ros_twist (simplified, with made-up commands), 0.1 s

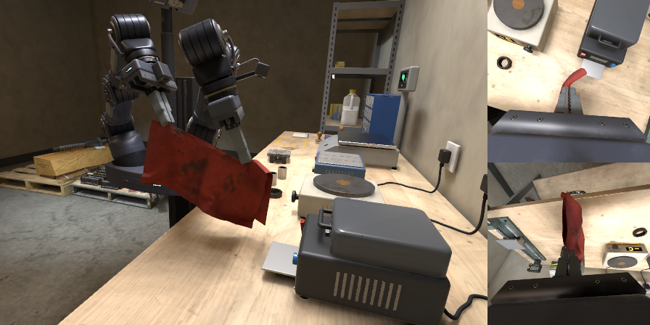R 518 337 246, 22 52 -83, -97 12 -19, 2. L 521 516 185, -9 36 -93, 97 24 0, 2. Camera 1036 672 321, -92 -28 -27, -30 95 3

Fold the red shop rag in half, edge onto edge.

right_twist: {linear: {x: -0.029, y: 0.055, z: -0.058}, angular: {x: 0.17, y: 0.12, z: 0.00}}
right_gripper: {position: 0.005}
left_twist: {linear: {x: -0.042, y: 0.072, z: -0.039}, angular: {x: -0.02, y: 0.01, z: 0.17}}
left_gripper: {position: 0.005}
